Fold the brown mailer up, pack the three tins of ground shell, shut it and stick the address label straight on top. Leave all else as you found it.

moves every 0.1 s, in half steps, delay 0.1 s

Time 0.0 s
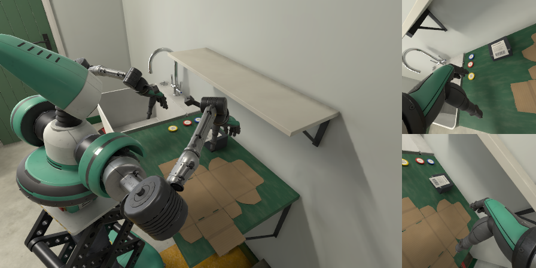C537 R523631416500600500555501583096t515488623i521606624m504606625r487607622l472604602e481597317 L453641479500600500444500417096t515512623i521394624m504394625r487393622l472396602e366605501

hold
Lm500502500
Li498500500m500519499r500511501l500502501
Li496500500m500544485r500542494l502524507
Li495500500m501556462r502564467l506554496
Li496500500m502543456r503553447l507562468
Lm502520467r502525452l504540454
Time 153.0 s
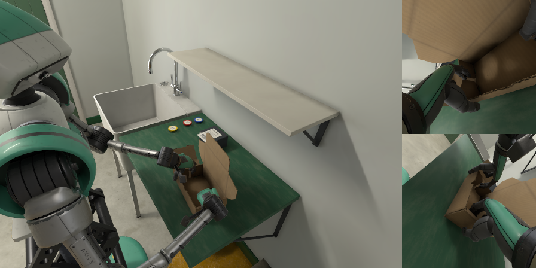C537 R514695387524595517460494591023t515527625i523565625m506566625r490539563l478539559e457650299 L487692429484596521421500439073t515498625i524410625m505409625r490459566l479461559e398654439

Rr500501510 L499500496t502464495i498515500m500515498r500500497
Rr500502510 L499500496t502468495i498515500m500516498l501500497
L501498496t499513500i500495500m500496501r500500502l500500502e501498506
Rr500502510 L502496496t500523501i501489500m501490502r500500502l500500502
L502496496t500529500i501486499m501488501
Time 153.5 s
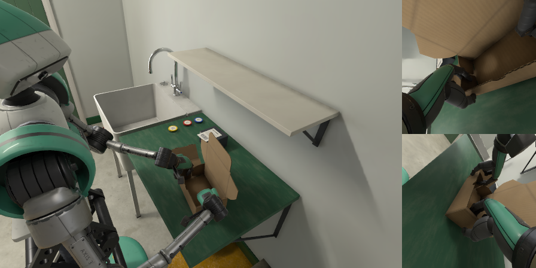C537 R514694387524595518460493591023t515527625i523565625m506566625r490539565l478539559e457650299 L485691427483596522421500439043t515479624i523421626m505419625r490460564l479461558e398654439

L500496498t500510500i500491499m501493500r500500501
Rr500502510 L498494498t500499500
L500490498i499500500m501499500
L500484498i500502500
L500478498i500503501m501502500
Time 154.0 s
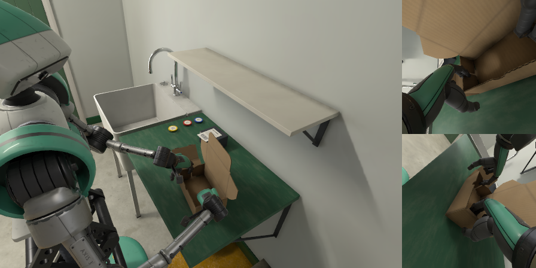C537 R514694387524595518460493591023t515527625i523565625m506566625r490540565l478539559e457650299 L484689427483596522421500439070t515494624i524410625m507409626r490460566l478461559e397654440

L498468498t500499500i500503501
L499456496m500503500
L499446496m500503500
L499440496500502500500m499502500
L504446501500520502500
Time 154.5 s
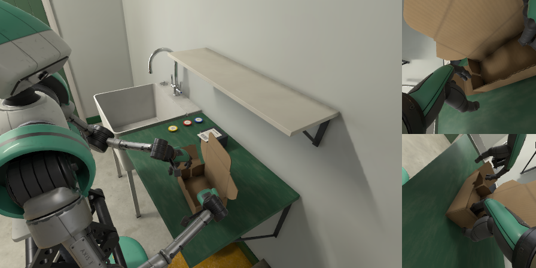C537 R514694387524595518460493591023t515527625i523565625m506566625r490540565l478539559e457650299 L482678426484596522420501439065t515493624i524413626m507412626r490460566l478461559e399654440

L513460512500542502500
L525476527500572502500e475486571
L533488541500598502500e460476594
Rr500501510 L528492536500586500500
L518496520498546500500
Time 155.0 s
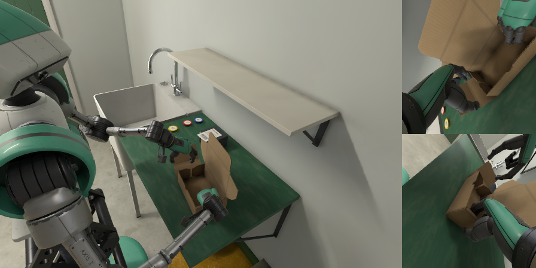C537 R514694387524595518460494591023t515527625i523565625m506566625r490540565l478539559e457650299 L487670431497596528400500490065t515493624i524413626m506413626r490460566l478461559e395650453

hold
Rr499501510
hold
hold
hold
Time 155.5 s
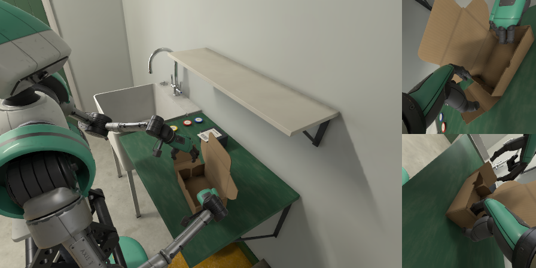C537 R514694387524595518460494591023t515527625i523565625m506566625r490540565l478539559e457650299 L488669432500596528400500501065t515493624i524413626m506413626r490460566l478461559e393649458

L508504503
L510504501
L510504501
Rr500501510
hold
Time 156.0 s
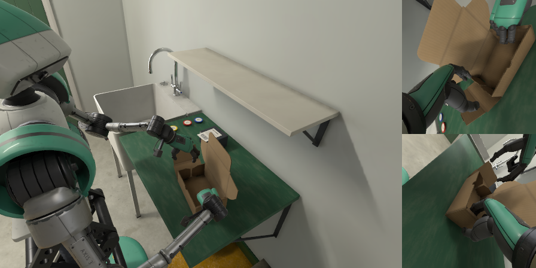C537 R514694387524595518460493591023t515527625i523565625m506566625r490540565l478539559e456650299 L488670432500596528400500501065t515493624i524413626m506413626r490460566l478461559e393649457

hold
R499530496t500505500i500498501m500496500r500500505 Lt500497500i500501500m500503500
R499526496t500506500i500496501m500495500r500500502 L508502503500506500500t500496500i500503500m500505500
R499524496t500506500i500496500m500495500r500500501 L515496508499536504500t500496500m500505500
Rt500506500i500493500m500495500 L521488513501566508500t500496500i500503500m500504500
Rt500505500i500493500m500495500 L522484515501582510500t500497500i500504500
Rt500506500m500495500r500500503 L518484516499580508500t500498500i500500499
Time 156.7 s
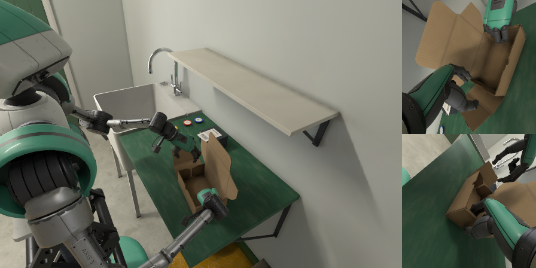C537 R514695387523596517460494591010t515535625i523560626m506560626r490540563l478539559e457650299 L491668434505596528405496531056t515488624i524417626m506418626r490460566l478461559e394644464

Rt500501499i500493499m500494499 L514486516498572504500t500489499i499505499m500506498r500500499l500500499
Rt500507498i500495499m500497499 L510490517496564501500t500498500i500501500m500502500r500501500l501500500
Rt502517493i498491496m500493496r500500501l501501498 L506494519494552501500t500501500m500499500r500500501
Rt503527489i497486494m499488493r500501498 L501494520494540499500r500500501l500500501
Rt503530487i497485493m499487493r500501498l501501497 L497498520492528497500m500498500
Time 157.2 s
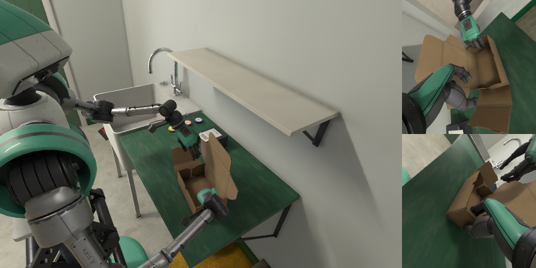C537 R514695387523596517460494591005t515536625i524556626m506557626r490540563l478539559e457650299 L493666437516597521433495574048t515484624i524419626m506421625r490460566l479461559e395638470

Rr500501498 L493498523488518496500
Rr500501498l500500498 L476502545474508499500
Rr500501498l500500498 L456504573460502501500
Rr500501498l500500498 L439510601447498503500
L431514614441498501500
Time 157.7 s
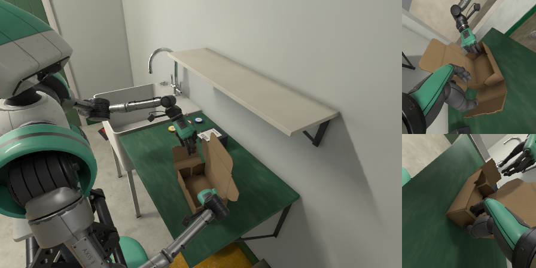C537 R514695387522596516460494591003t515537625i525555625m505555625r490543559l479540555e457650299 L489665446520598501445510583052t515486624i524419626m506419625r490460566l478461560e388638473

Rt504529487r500500498l500501498 L435530617443496487500
L446548606451492475500
L462568576465490477500
Rl500501498 L478582544478492485500
L492590515489494493500
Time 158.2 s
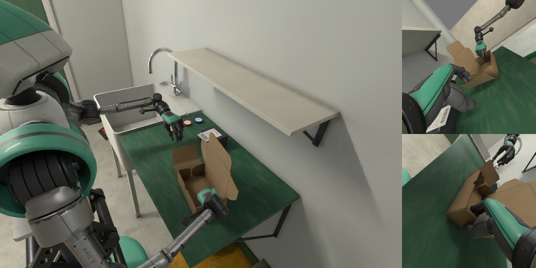C537 R514695387523596516460494591003t515537624i525555625m505556625r490543557l478541553e457650300 L474673471532586461446551567052t515487624i524419626m506419625r490460566l478461560e375642473

L498590500496494498500
L503574490
L506556483502498502500
L516534468
L522518452500500500500
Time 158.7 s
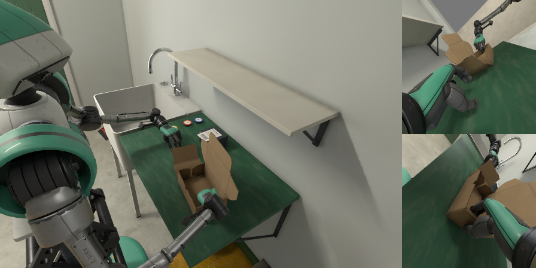C537 R514695387523596516460494591003t515537624i525555625m505556625r490543556l478542551e457650300 L474692472537582457446557562052t515487624i524419626m506419625r490460566l478461560e378647467

L524492453495500493500
L521472458487500488500
L521462462482502486500
L523462459482508486500
L526466455485512488500
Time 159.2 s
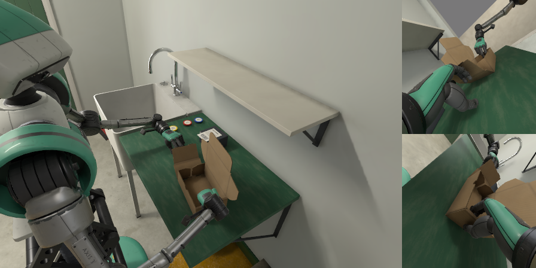C537 R514695387523596516460494591003t515537624i525555625m505556625r490543556l478542551e457650300 L479689460543575450451566557052t515487624i524419626m506419625r490460566l478461560e380650462

L528472451487514490500
L531480450491516493500
L531484450493518493500e545490494
L530486453495520495500e549486496
L528490455496520498500
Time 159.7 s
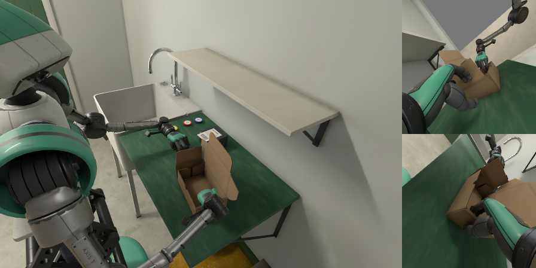C537 R514695387523596516460494591003t515537624i525555625m505556625r490543556l478542551e457650300 L485683448541567439463574556052t515487624i524420626m506419625r490460566l478461560e387650459

L528494455500518502500
L525496459505516505500
L525502463515514508500
L523508465521510509500
L519514464527506512500i500498500
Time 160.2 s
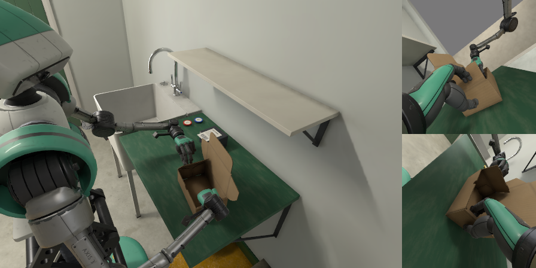C537 R514695387522596516460494591003t515537624i525555625m505556625r490543556l478542551e457650299 L491681438530570435471572563051t515487624i524421625m506419625r490460566l478461560e398646458

L516518468530502514500
L513516474534500517500
L512512481536498517500
L508512487534500515500
L507514491530500514500m500500501
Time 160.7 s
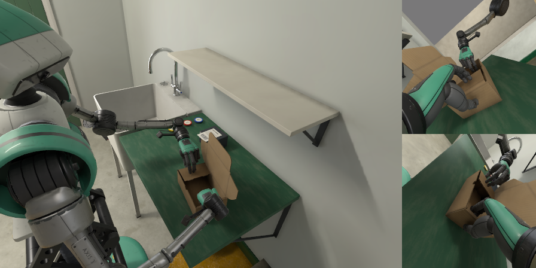C537 R514695387523596516460494591003t515537624i525555625m505556625r490544556l478542551e457650299 L494685432520587455465549580052t515487624i524419625m506419625r490460566l478461560e399645458

L505512495519500509500
hold
L502502500502500500500
L502502500m500501500
hold
Lm500502500
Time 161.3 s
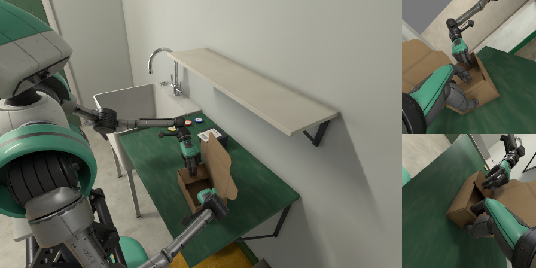C537 R514695387523596516460494591003t515537624i525555625m505556625r490544556l478542551e457650299 L494687431514594469463535586053t515487624i524419625m506418626r490460566l478461560e400644459

L502504498506498497500t500495500i500505500m500501500
L501508496520494486500
L499510496529492480500t500495500i500500499e454514516
L499510496533490476500t500496500i500498500e449512518
L501510496531492482500t500496500i500498500
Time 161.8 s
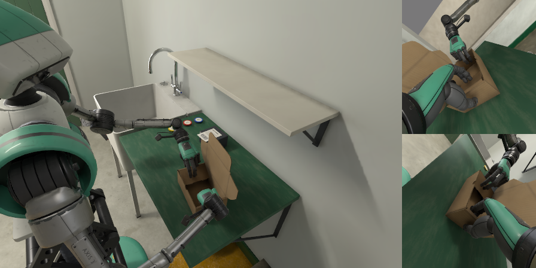C537 R514695387523596516460494591003t515537624i525555625m505556625r490544556l478542551e457650299 L494688431523595480462528588047t515482624i524422625m506419626r490460566l478461560e395646461

L502514498525496495500
L502514500522500505500t500496500
L504512501519500509500t500496500
L502510502519500509500
L502510502517500508500t500497500
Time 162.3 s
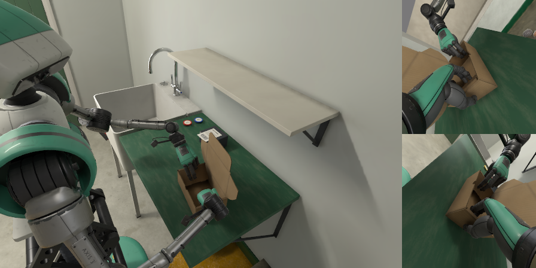C537 R514695387523596516460494591003t515537624i525555625m505556625r490544556l478542551e457650299 L494691431528596501461510591043t515477624i524419625m506419626r490460566l478461560e392645463

L502508502515500506500t500497500
L502506502513500506500t500497500
L502504502511500506500t500497500
L502504502509500505500t500497500
L502504502509500505500t500497500
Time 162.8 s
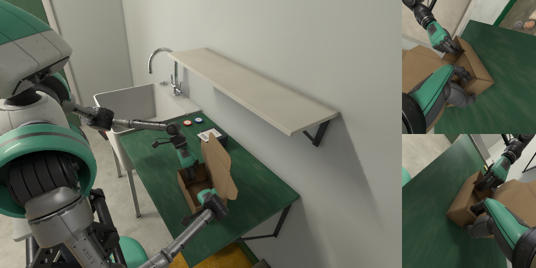C537 R514695387523596516460494591003t515537624i525555625m505556625r490544556l478542551e457650299 L494693432522596514460496592038t516472624i524419625m506419626r490460566l478461560e395644463

L502502502507500505500t499497500
L502500502506500503500t499497500
L500500502506500503500
Lt500497500
Lt500497500i500501500
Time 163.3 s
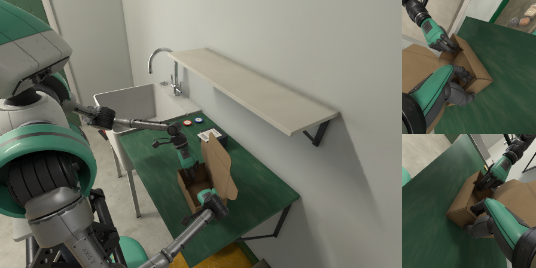C537 R514695387523596516460494591003t515537624i525555625m505556625r490544556l478542551e457650299 L493692433520596520460489591034t515468624i524418625m506419626r490460566l478461560e396643463

L502500502502500500500t500497500i500501500
Lt500501500m500501500
L502500502t501495498i500505500m500505499r500500499l501500499
L502500502r500500498l501500498
Lt501494498r500500497
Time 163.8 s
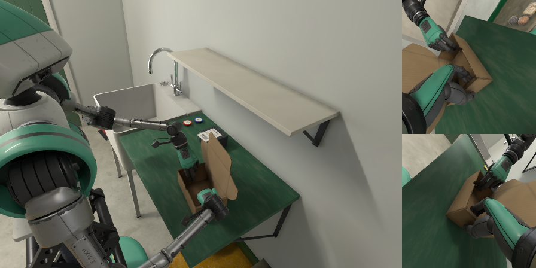C537 R514695387523596516460494591003t515537624i525555625m505556625r490544556l478542551e457650299 L493692433520596521460488591033t515467624i524418625m506420626r490460566l478461560e396643463

Ll500500498
Lt500495498i499504499m500503499r500499498
Lt500494498i499505499r500499498l500499498
Lt500493498m500504499
L500500498t501492498r500500498
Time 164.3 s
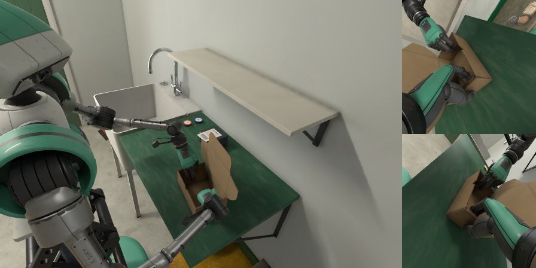C537 R514695387523596516460494591003t515537624i525555625m505556625r490543556l478542551e457650299 L493692434520596521460488591026t515463623i524421625m506423625r490459562l479460556e396643464

L501498496t501491497i500505500m500504499l500500499
L501498496t501490497i500505500m500505499
Lt501489496i500506500l500500499
Lt501487495m500505499r500499499
Lt502486495i499506499
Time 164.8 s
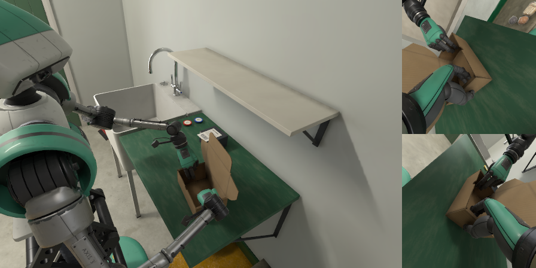C537 R514695386523596516460494591003t515537624i525555625m505556625r490543556l478542551e457650299 L493692434520596521460488591022t515462623i524424625m506427624r490459561l478460555e396643464

Lt502485495i499506499m500505499r499499499l500500499
Lt502484494i499506499r499500499
Lt503483494i500506499m500505499l500499499
L503502492496500499500t503482493i500507499m499506499r500500499
L505504491490500497500t503481493m499507499r500499499l501499499
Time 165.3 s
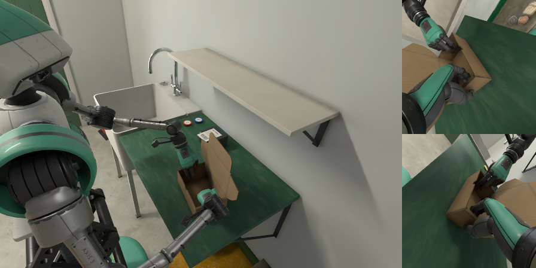C537 R514695386523596516460494591003t515537624i525555625m505556625r490543556l478542551e457650299 L493692434520596521460488591018t515461623i523426625m506428624r490459559l478459554e396643464

L505504491t503479491i499508498m499507498
Lt503477490m500507498r500499499
L505500493502502500500t504475489i499507499r500500499l500500499
Li500507499m500507498r500500498
L503500492504500502500t504473488i500508499l500500499
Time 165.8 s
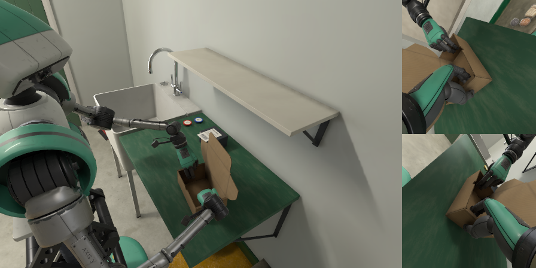C537 R514695386523596516460494591003t515537624i525555625m505556625r490543556l478542551e457650299 L493692433521596519460491591017t515461623i523428625m506430624r490458558l478459553e395643464

L503500494t504473487i499509498m500508497
Lt504472486m500509497r500499499
Lt504471486i499510498m500510497l500500499
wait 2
L503502494502500500500
hold
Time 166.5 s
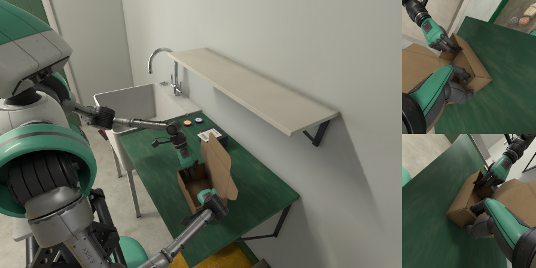C537 R514695386523596516460494591003t515537624i525555625m505556625r490543556l478542551e457650299 L493692434520596520460490591016t515460623i523428625m506429625r490457556l478459551e396643464

L503500494502500502500
hold
L502500496502502502500
hold
L502500498
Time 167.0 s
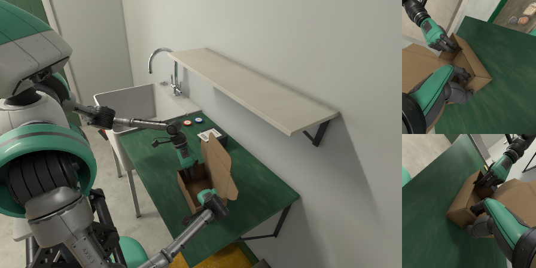C537 R514695386523596516460494591003t515537624i525555625m505556625r490543556l478542551e457650299 L493692434519596521461488591016t515460623i523428625m506429625r490457556l478459551e396643464

L502500498
hold
hold
hold
Lt503473486r500500499
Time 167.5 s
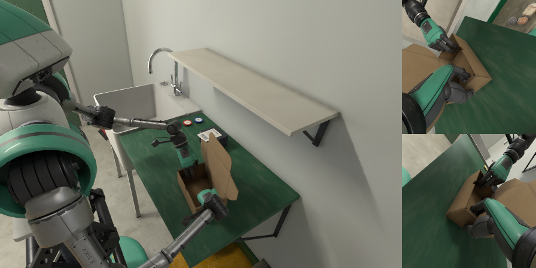C537 R514695386523596516460494591003t515537624i525555625m505556625r490543556l478542551e457650299 L493692434519596521461488591015t515459623i523428625m506429625r490457556l478459551e396642464

hold
L502502498500500500500t502477489i499509498m500509497l500499500
L502504500492500497500t501482492i499507499m500506498
L499506504483500494500t501485494i500505499m500504499
L499508506479500491500t500487495i500503499m500503499
L499510506479498489500t501489496m500502499l501500500
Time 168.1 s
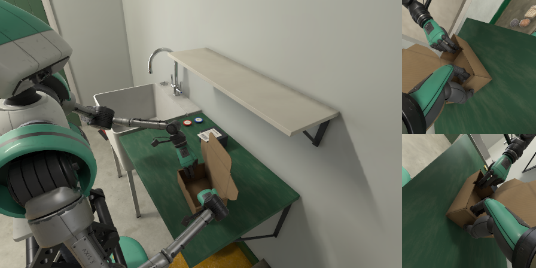C537 R514695386523596516460494591003t515537624i525555625m505556625r490543556l478542551e457650299 L492692434522597513461496592015t515459623i524428625m506429625r490457556l478458551e393644464

L500514502487500494500t501492496i500502499
L500518500494500497500t501493497
L502522498t501494498
L502524498500500502500t501494499i500502500m500502500
Lt501494498
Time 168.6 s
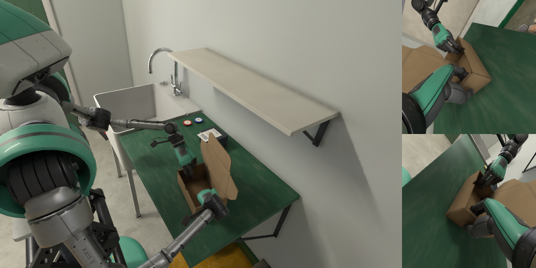C537 R514695386523596516460494591003t515537624i525555625m505556625r490544556l478542551e457650300 L493694434527596505460506592016t514459623i524428624m506429624r490457555l478458551e391645464

hold
Lt502493497i499501500
Lm500502499
Lt502493498
L500514500t502485494i500505499m500506498r500500502l500501501
L500504500t504475489i499511498m499511497
L500498500t504474488i499512498r500500501
Lm499512496
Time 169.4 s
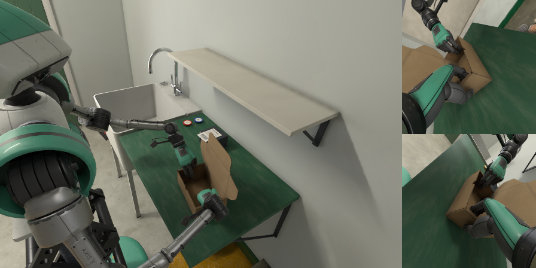C537 R514695386523596516460494591003t515537624i525555625m505556625r490543556l478542551e457650299 L492694434527596505460506592015t514458622i523428624m506429624r490457556l478459551e391645464

Lt504475487i499513497m500513495l501499499
Lm500513496
hold
hold
hold
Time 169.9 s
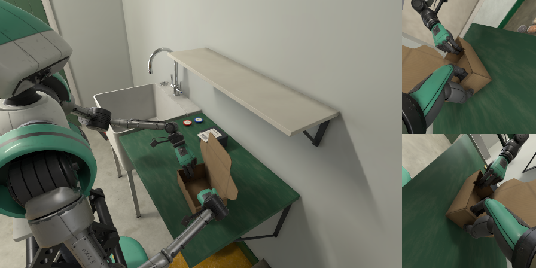C537 R514695386523596516460494591003t515537624i525555625m505556625r490543556l478542551e457650299 L492693434526596506460505592013t514458623i523429625m506430624r490457556l478458551e391645464

hold
hold
hold
L502498498
hold
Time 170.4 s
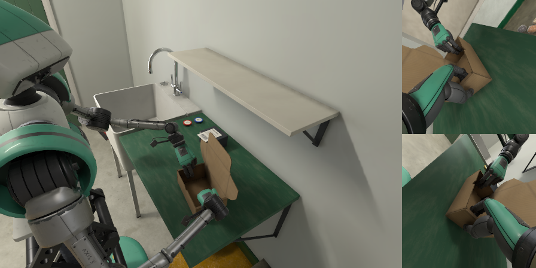C537 R514695386523596516460494591003t515537624i525555625m505556625r490543556l478542551e457650299 L492693434526596506460505592013t514458623i523430625m506430624r490457556l478458551e391645464

L502498500
L502498500
hold
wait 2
L502498500
L502496500
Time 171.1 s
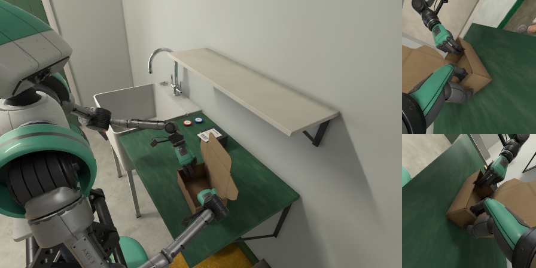C537 R514695386523596516460494591003t515537624i525555625m505556625r490543556l478542551e457650299 L492693434526596506460505592012t514458623i523430625m506431624r490457556l478458551e391645464

hold
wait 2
Lt503475488m499511496
hold
hold
L502502500t502480491i500508498m500508497
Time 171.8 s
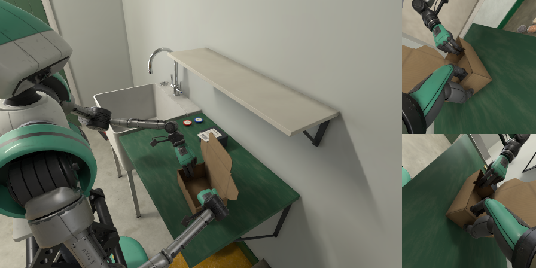C537 R514695386523596516460494591003t515537624i525555625m505556625r490543556l478542551e457650299 L492692434526596506461505592012t514457623i523430625m506431624r490457556l478458551e391645464

L502508500t501484493i500505499m500506498
L502514500t500487495i500504499m500505498
L502518500t500489496i500503500m500504499
L502518498t500491497i500503500m500503499
L502522500t500491497i500502500
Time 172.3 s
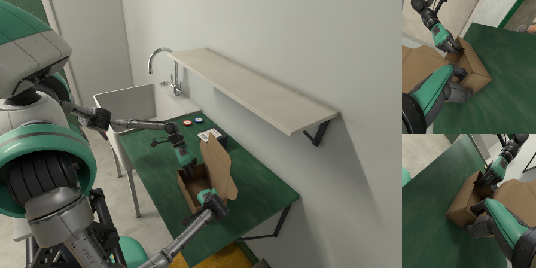C537 R514695386523596516460494591003t515537624i525555625m505556625r490544556l478542551e457650299 L492694434527596506460505592013t514458623i524430625m506431624r490457556l478458551e391645464

Lt500492497i500501499m500502499
L500522500t502491496i499501499
Lt502491497
Lt502492497
Li500501500
L500516500t502484494i500505500m500505499l500501501
L500504500t504474488i499510498m499510497
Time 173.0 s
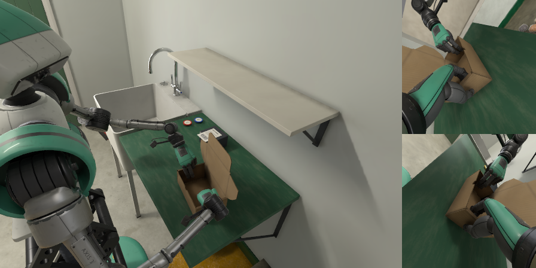C537 R514695386523596516460494591003t515537624i525555625m505556625r490544556l478542551e457650300 L492694434527596506460506592014t515459623i523429625m506431624r490457556l478458551e391645464

L500498500t504473486i499511497m499511496
Lt504473487i499512497m499513496
Li499513497l500499500
Li499512497
Lt504473486
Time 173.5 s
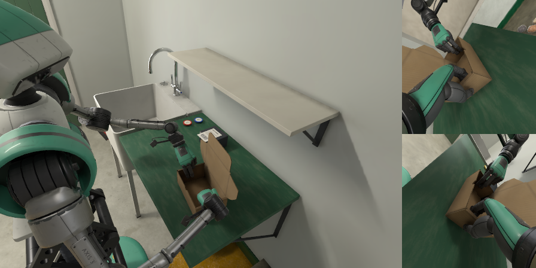C537 R514695386523596516460494591003t515537624i525555625m505556625r490544556l478542551e457650299 L492693434526596506460505592010t515457623i523431625m506432624r490457556l478458551e391645464

hold
hold
L504498499
L504496499
hold
hold
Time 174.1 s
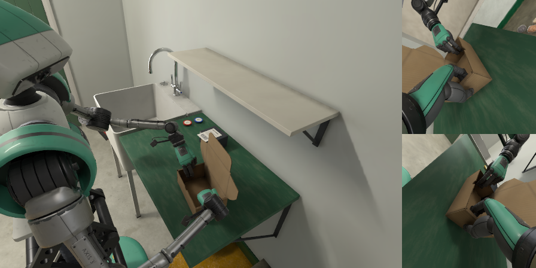C537 R514695386523596516460494591003t515537624i525555625m505556625r490543556l478542551e457650299 L492693434526596506460505592010t515457623i523432625m506432624r490457556l478458551e391645464

hold
hold
hold
L502498500
L502496500
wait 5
